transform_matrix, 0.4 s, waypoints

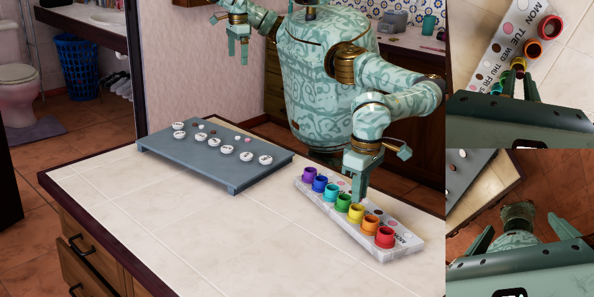R 354 -97 224, 0 0 -100, 0 -100 0, 110. L 350 670 95, 0 -1 -100, 88 47 -1, 17. Base. Camera 974 1478 701, -30 -84 -44, -94 34 -1
right matrix: 1.000 0.001 -0.001 0.354 0.001 -1.000 0.000 -0.097 -0.001 0.000 -1.000 0.224; gripper: 0.110
left matrix: -0.469 0.883 -0.004 0.350 0.883 0.469 -0.012 0.670 -0.009 -0.010 -1.000 0.095; gripper: 0.017
base: 0.000 0.000 0.000

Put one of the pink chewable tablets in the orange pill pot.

right matrix: 1.000 0.001 -0.002 0.354 0.001 -1.000 -0.001 -0.097 -0.002 0.001 -1.000 0.224
left matrix: -0.546 0.838 0.000 0.344 0.838 0.546 0.002 0.717 0.001 0.001 -1.000 0.077; gripper: 0.016
